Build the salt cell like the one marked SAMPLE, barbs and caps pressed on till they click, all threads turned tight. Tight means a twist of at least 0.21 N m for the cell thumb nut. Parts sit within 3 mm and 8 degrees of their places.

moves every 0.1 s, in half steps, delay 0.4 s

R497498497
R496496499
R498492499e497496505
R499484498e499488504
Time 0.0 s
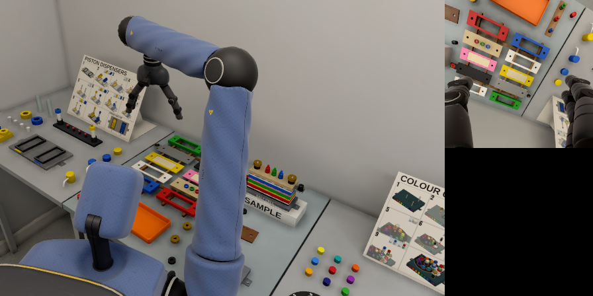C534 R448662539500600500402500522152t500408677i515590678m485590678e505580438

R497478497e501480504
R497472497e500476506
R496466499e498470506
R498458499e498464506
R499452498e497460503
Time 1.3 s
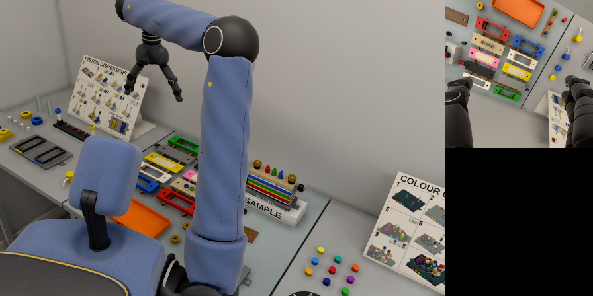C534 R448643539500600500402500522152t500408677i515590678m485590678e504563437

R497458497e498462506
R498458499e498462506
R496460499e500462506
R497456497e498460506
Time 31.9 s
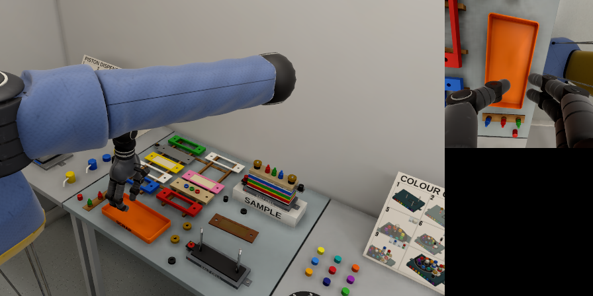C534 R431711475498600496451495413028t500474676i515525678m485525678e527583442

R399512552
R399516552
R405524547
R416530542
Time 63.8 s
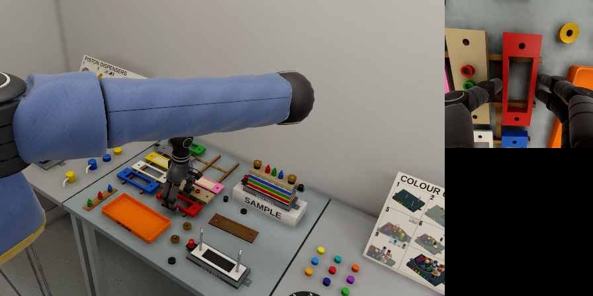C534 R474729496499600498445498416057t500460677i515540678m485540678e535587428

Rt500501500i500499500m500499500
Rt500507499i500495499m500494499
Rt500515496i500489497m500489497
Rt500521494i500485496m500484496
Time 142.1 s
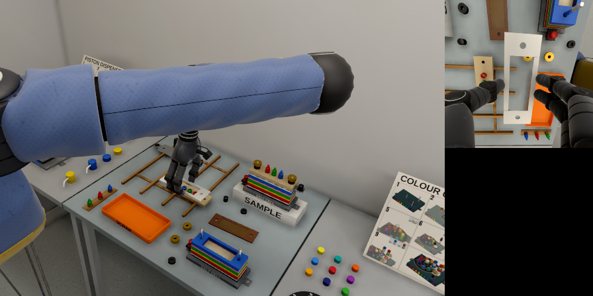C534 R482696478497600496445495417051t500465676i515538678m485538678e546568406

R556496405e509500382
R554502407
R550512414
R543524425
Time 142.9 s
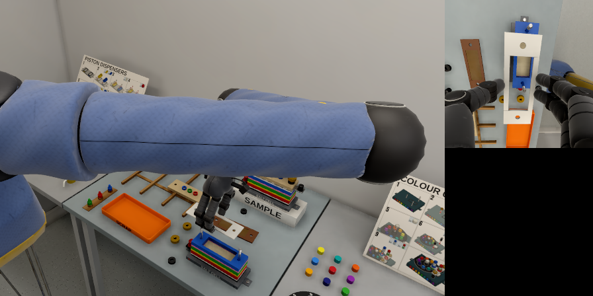C534 R506694439496600496444494417051t500465676i515538678m485538678e553568354

R496504499
R497502497
R497504497
R496504499
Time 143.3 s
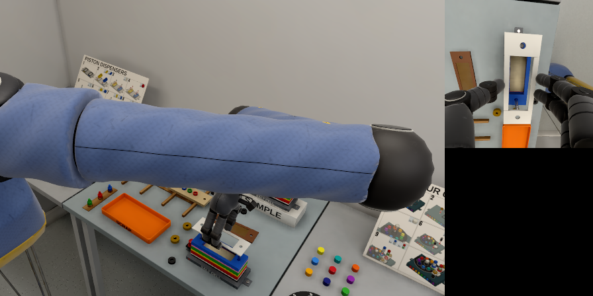C534 R510701432496600495444494417051t500465676i515538678m485538678e553571349

R496506501
R498504501
hold
R496498499
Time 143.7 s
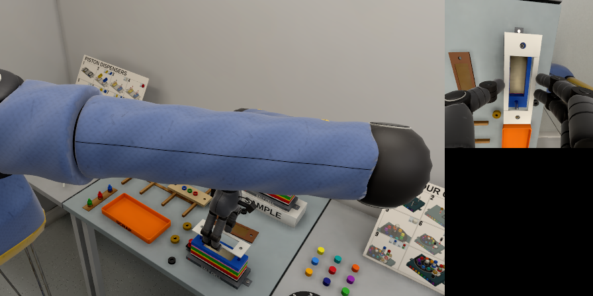C534 R510703432497600495444494417051t500465676i515538678m485538678e553571349

hold
hold
R498502499
R498506499
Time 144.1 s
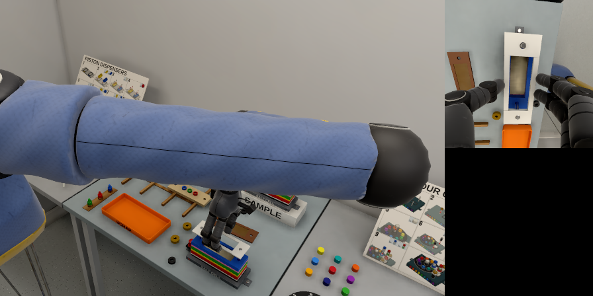C534 R510704433497600495444494417051t500465676i515538678m485538678e553572350

R498508499
R498510499
R496510499
R496508499
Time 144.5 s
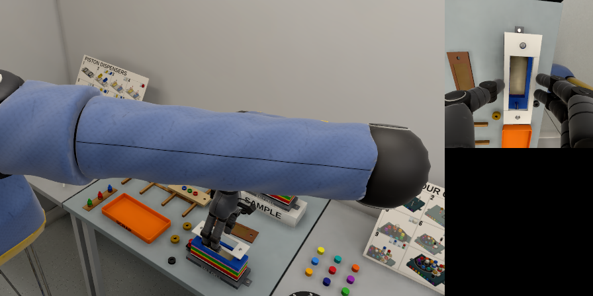C534 R510705432497600495444494417051t500465676i515538678m485538678e553572350

R496506499
R498504499
hold
R496498499
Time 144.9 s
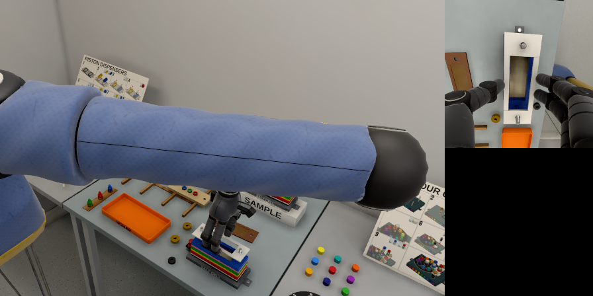C534 R510707432497600495444494417051t500465676i515538678m485538678e553573351

hold
hold
R498510499
R498524501
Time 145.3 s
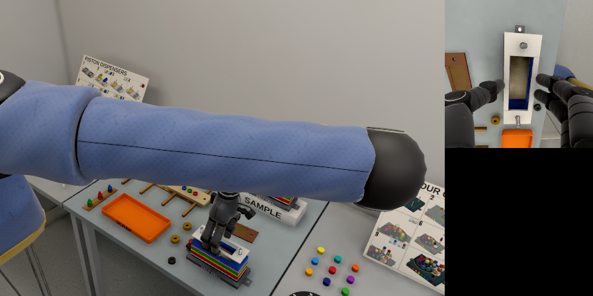C534 R510709432497600495444494417051t500465676i515538678m485538678e553574351

R498526501
R498518501
R496508499
R496500499t500506499i500493499m500494499
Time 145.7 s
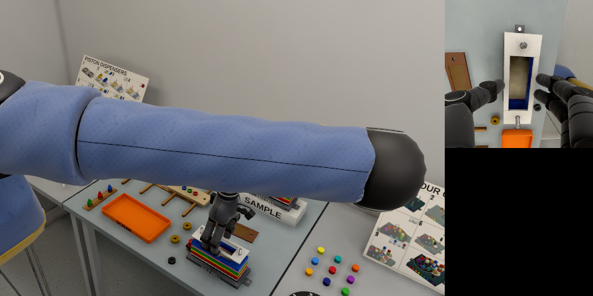C534 R510710432497600495444494417051t500465676i515538678m485538678e553575351

Rt500502500i500498500m500498500
R497498497t500499500i500501500m500501500
Rt500498500i500502500m500502500
Rt500498500i500503500m500503500
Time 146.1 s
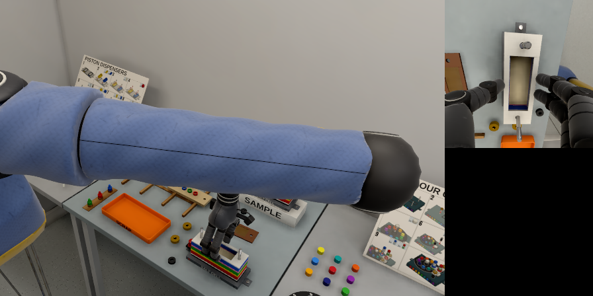C534 R510715432497600495444494417051t500465676i515538678m485538678e553577353

Rt500498500
Ri500501500m500501500
Ri500499500m500499500
Rt500498500i500499500m500499500
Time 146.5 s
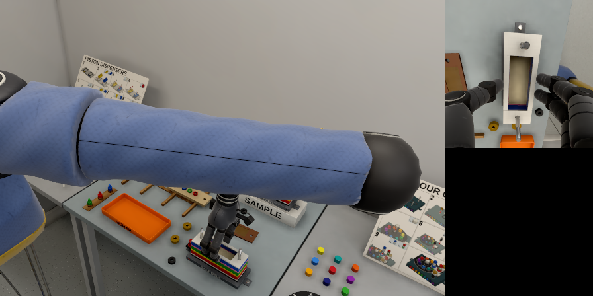C534 R510715432497600495444494417055t500462676i515540678m485540678e553577352

Rt500498500
Rt500498500
R496498499
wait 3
R496474501e499488496
R495452505500502500500e500476494
R488432528500508500500e501470511
R480426553500516500500
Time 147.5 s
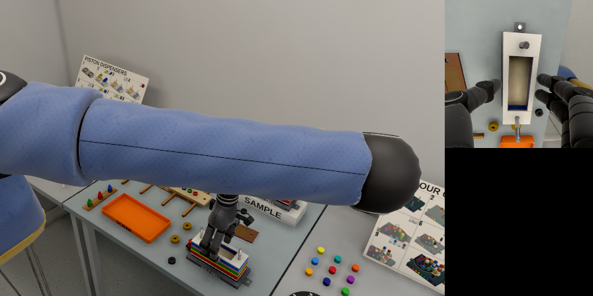C534 R510715432497600495444494417059t500459676i515540678m485540678e553577352

R470434583500538500500
R462454604500558500500
R459470615499572498500e495490611
R458480617501578498500e489494611
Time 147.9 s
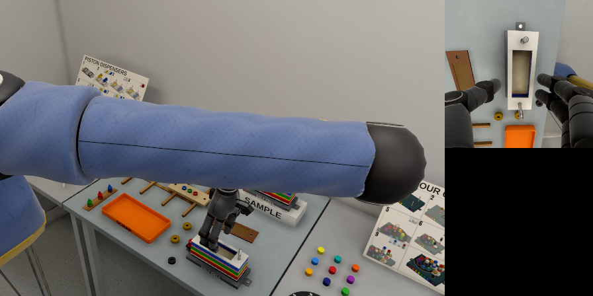C534 R508705436497600496441494420059t500459676i515540678m485540678e553573353

R458486619501584498500
R457492615501588498500
R457496615501590498500
R458504611501590498500
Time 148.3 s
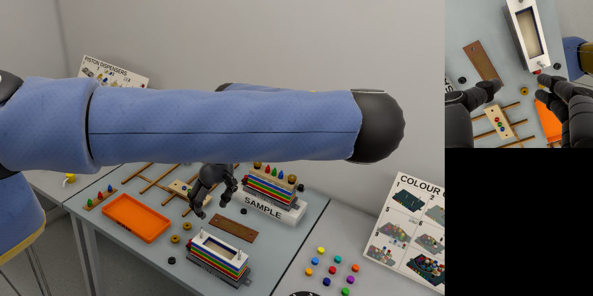C534 R501696458496600497412495453059t500459676i515540678m485540678e553569372

R460506611502590499500e470520598
R460510609501590498500
R460510609501590498500
R459514607501588498500
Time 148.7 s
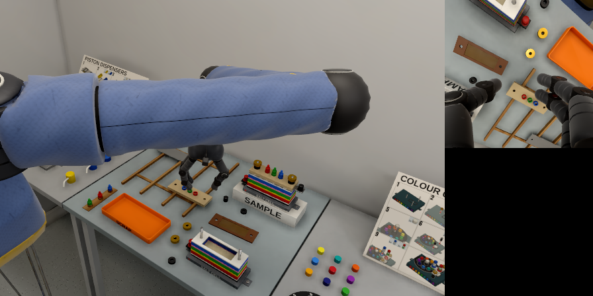C534 R493695483496600499401496515059t500459676i515540678m485540678e549571396

R460514609501588498500e448510600
R460518609501588498500e442500602
R459518613501588498500e433522602
R459522613501586498500e432540592
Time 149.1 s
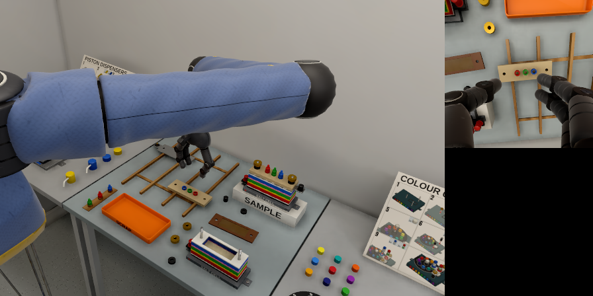C534 R485698507498600501432498573059t500459676i515540678m485540678e541576418

R459530613501584498500e423548593
R461534614501580498500
R461532614501572498500
R460540609501562498500
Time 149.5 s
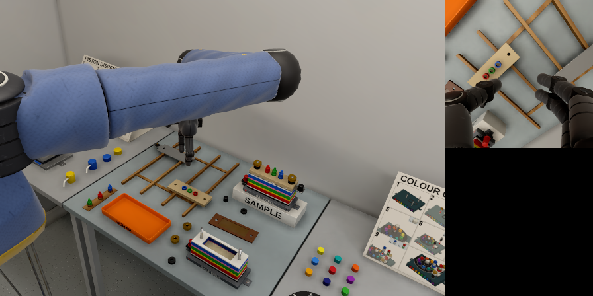C534 R477702532499600500490500600059t500459676i515540678m485540678e528579440

R466544596502538499500
R470548583
R481542555e432528544
R488538530e450524532
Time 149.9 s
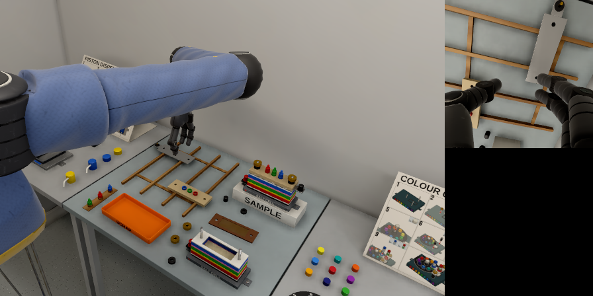C534 R469710556500600499545501589059t500459676i515540678m485540678e510589460

R497520512
hold
hold
hold
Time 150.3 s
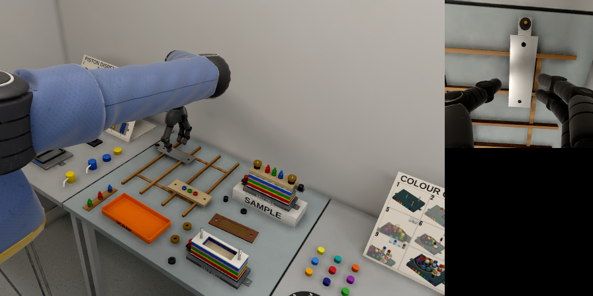C534 R464720572500600499555501583059t500459676i515540678m485540678e492597474

R496508501
R493520502502500499500
R491528502
R494530500502500499500
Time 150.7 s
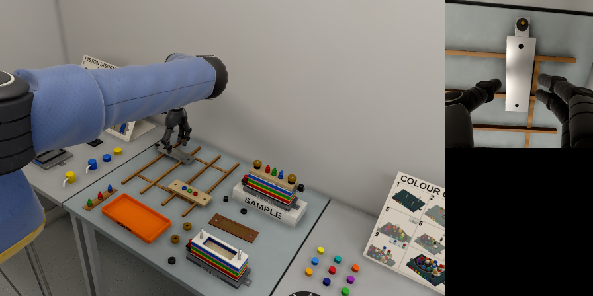C534 R464722573500600500555500584059t500459676i515540678m485540678e490598475

R494526500
R494518498
R490508491
R486502482
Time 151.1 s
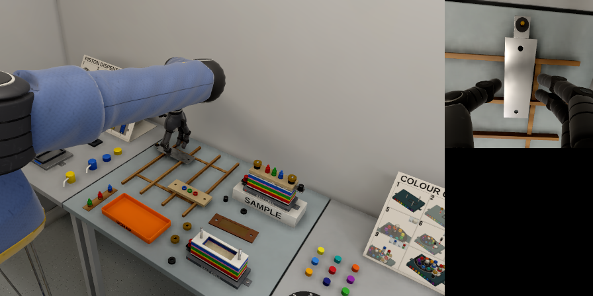C534 R463726574500600501555499584059t500459676i515540678m485540678e489601475

R483498477
R484500475
R490504485i500499500m500499500
R497506497
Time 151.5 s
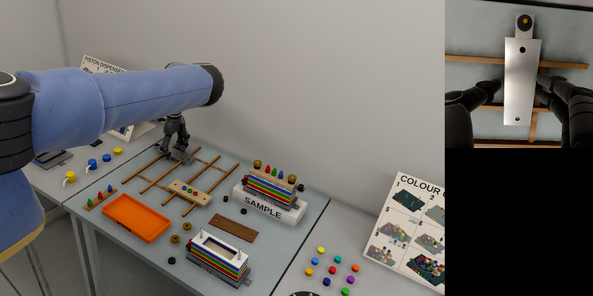C534 R462730573501600502555498584060t500459676i515541678m485541678e488604475

R498504501i500498500
Rm500498500
Ri500498500m500499500
R498498499t500504500i500495500m500496500
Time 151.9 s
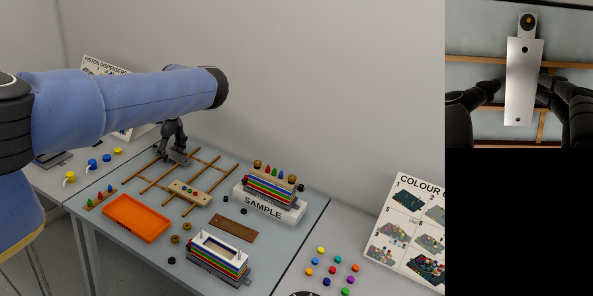C534 R460731569501600502555498584061t500459676i515542678m485542678e491605472

Rt500505500i500495500m500495500
Ri500499500m500495500
Rt500505500i500501500m500500499
Rt500503499i500497499m500497499
Rt500510498i500491498m500492498
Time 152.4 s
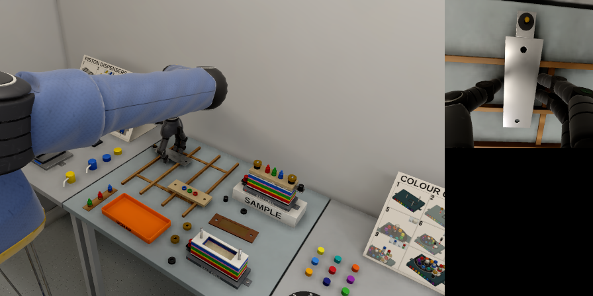C534 R460732570501600502555498584058t500459676i515540678m485540678e490605473

Rt500516496i500486497m500486497
Rt500517495i500486497m500486497
Rt500518495i500486497m500486497
hold
R498496499
R498488499
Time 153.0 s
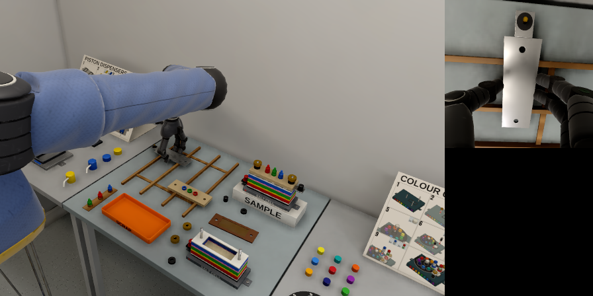C534 R460732570501600502555498584050t500464676i515537678m485536678e490605473

R498478499e498486506
R496468499
R497462497
R497462497
R496468499
R498480499
hold
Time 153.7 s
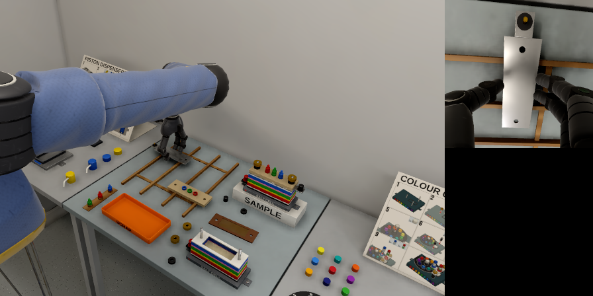C534 R460728570501600502555498584050t500464676i515537678m485536678e492603473

hold
hold
hold
hold
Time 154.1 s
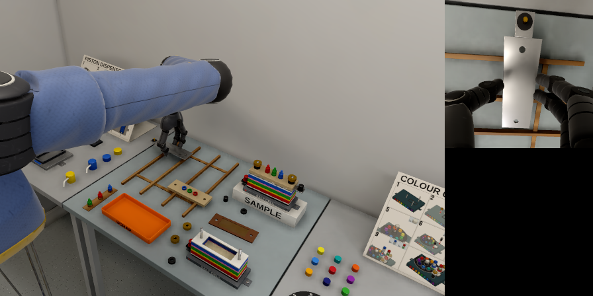C534 R460723570501600502555498584050t500464676i515537678m485536678e493600472

R497496497
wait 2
R498496499
hold
R499492498
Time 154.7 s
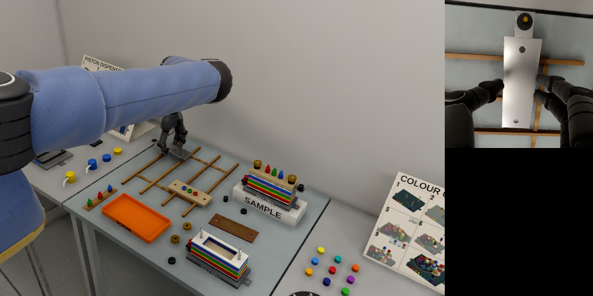C534 R460723569501600502555498584050t500464676i515537678m485536678e493600472

R501478488
R507462475501498498500
R516452448500492500500
R525448424500482500500e572466449
R534448404500460500500e584456435
R537452392498438501500e583450429
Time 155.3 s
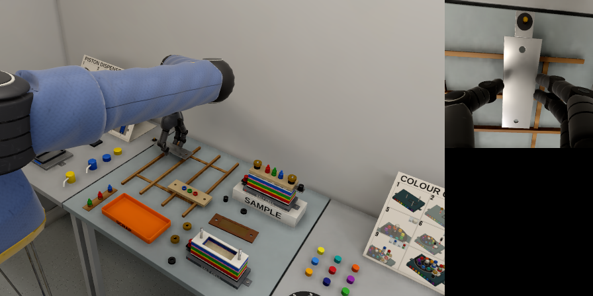C534 R461721568501600502555498584050t500464676i515537678m485536678e495599471

R540458391498424501500
R541462387498416501500
R538466388498414499500
R538468390498412499500e560456421
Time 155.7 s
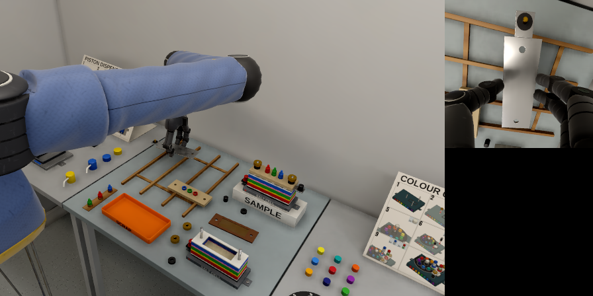C534 R467711551501600503536497593050t500464676i515537678m485536678e510591460

R537472394498412501500e554454423
R538474396498412501500e550454420
R536478396498412501500
R535476400498412499500
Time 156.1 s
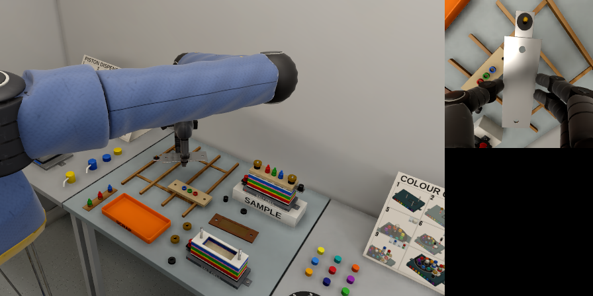C534 R476704527500600503475497597050t500464676i515537678m485536678e527581442

R536478398498410499500e536466419
R536480398496412499500e531468421
R536480396496412499500e531468415
R536482396498412499500e528470410
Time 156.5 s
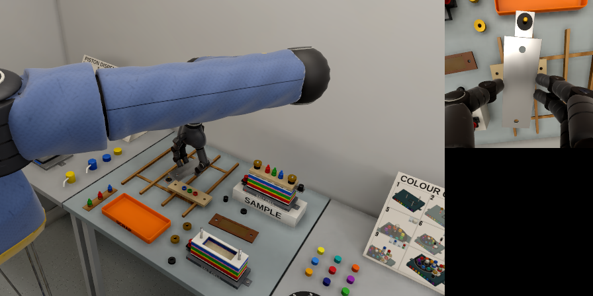C534 R484699505498600502422497562050t500464676i515537678m485536678e538572424

R538484390498412499500e529474398
R538486388498414499500e524486397
R541488385498416499500e522486386
R541492385498420499500e517492380
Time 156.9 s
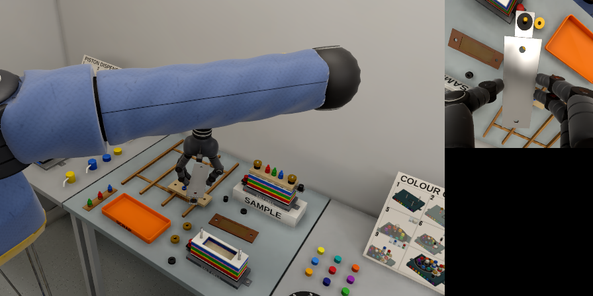C534 R492696483498600500400498501050t500464676i515537678m485536678e546564406

R539496384498426499500e512500377
R539502386498438499500e507510373
R535510400498464499500
R529524417e500546392
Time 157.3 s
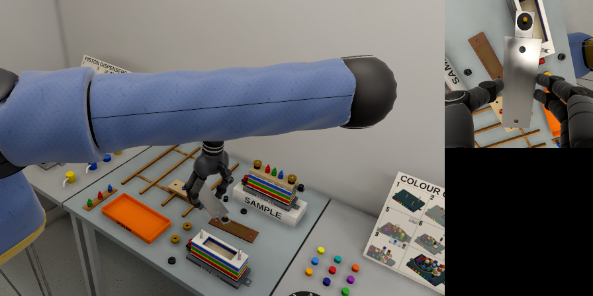C534 R501694459499600498419498442050t500464676i515537678m485536678e551560382

R516532448498498499500
R506532477
R499520498
R496510501
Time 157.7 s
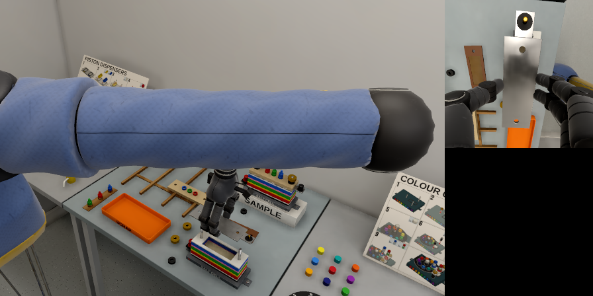C534 R509696436500600498445498416050t500464676i515537678m485536678e553561356

R496502499
R497502497
R497502497
R498502499
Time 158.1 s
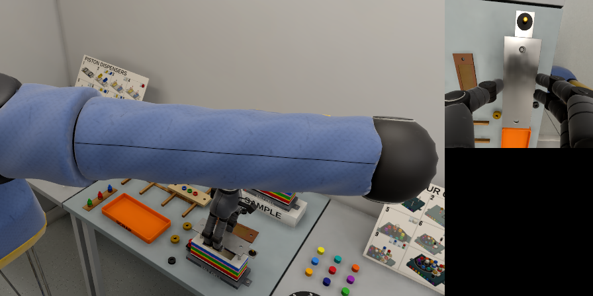C534 R511702431500600497445498416050t500464676i515537678m485536678e553568348

R498504501
R496504501
R496500499
hold
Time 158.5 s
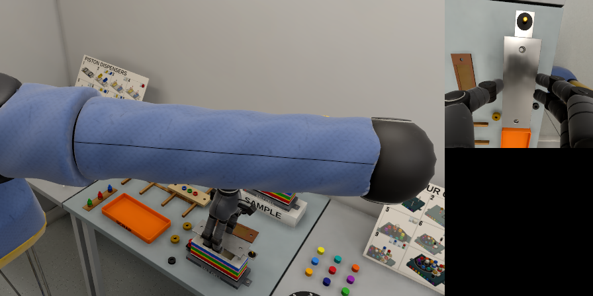C534 R511704431500600497445498416050t500464676i515537678m485536678e553569348

hold
hold
hold
R496500501501500498500
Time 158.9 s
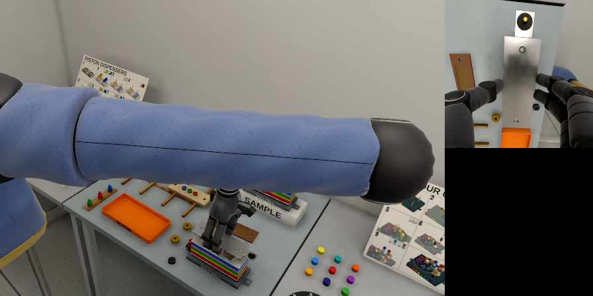C534 R511705431500600497445498416050t500464676i515537678m485536678e553569349

R496504501
R496506501499500498500
R498508499
R498508499
R498506499
R496504499
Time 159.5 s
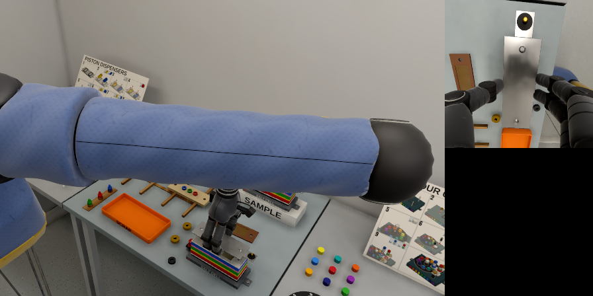C534 R510706431501600497445498416050t500464676i515537678m485536678e553570350

R496504499
hold
hold
hold
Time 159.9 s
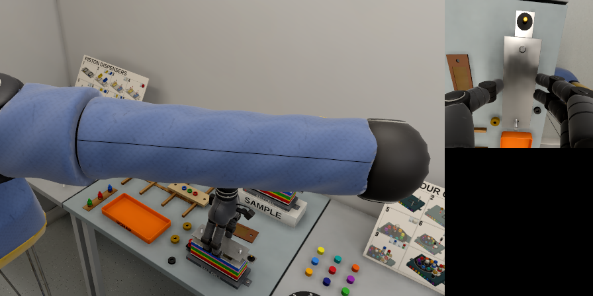C534 R511709431501600497445498416050t500464676i515537678m485536678e553571351

hold
hold
R498494501
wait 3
R496506499
